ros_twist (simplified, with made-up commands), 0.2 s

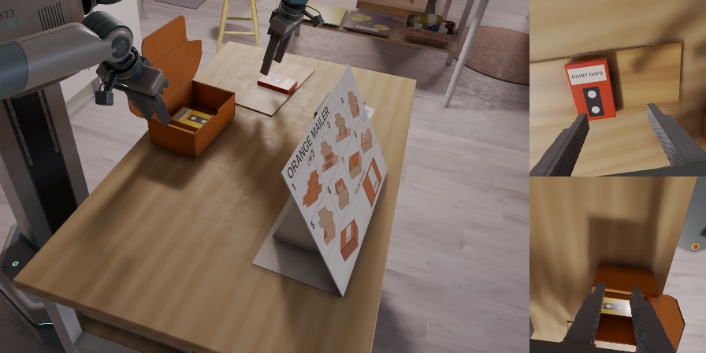R 472 52 164, -11 42 -90, -97 -25 0, 34. L 434 523 98, -24 -6 -97, 20 -98 1, 80. Base. Camera 1172 -490 768, -44 60 -67, 78 63 6

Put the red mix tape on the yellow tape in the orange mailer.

right_twist: {linear: {x: 0.000, y: 0.000, z: 0.000}, angular: {x: 0.00, y: 0.00, z: 0.00}}
right_gripper: {position: 0.034}
left_twist: {linear: {x: 0.005, y: 0.098, z: -0.055}, angular: {x: 0.00, y: 0.00, z: 0.00}}
left_gripper: {position: 0.080}
cmd_vel: {linear: {x: 0.000, y: 0.000}, angular: {z: 0.00}}
